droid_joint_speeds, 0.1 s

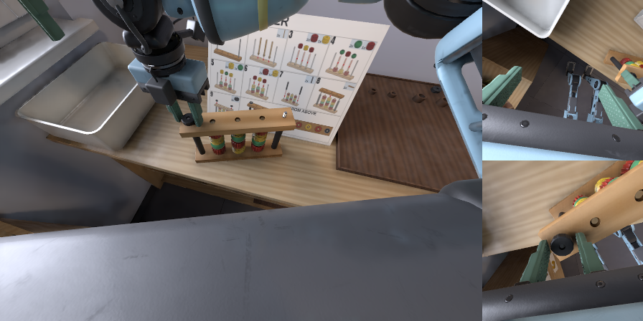R joints 145 -2 -102 84 -66 81 103, 460 86 929, -1 0 -100, -37 -93 0, 38. L joints 150 47 -89 89 -67 115 -133, 498 295 1086, -9 0 -100, 0 -100 0, 110. Torso joints 323. Base. Head -6 63. Camera 204 -6 1203, 45 -4 -89, -10 -100 0

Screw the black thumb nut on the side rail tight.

[-0.20, 0.06, 0.24, 0.03, -0.24, 0.18, -2.00, 0.65, 0.00, 0.00, 0.00, 0.00, 0.00, 0.00, 0.00, 0.00, 0.000, 0.000, 0.000, 0.00, 0.00, 0.00]
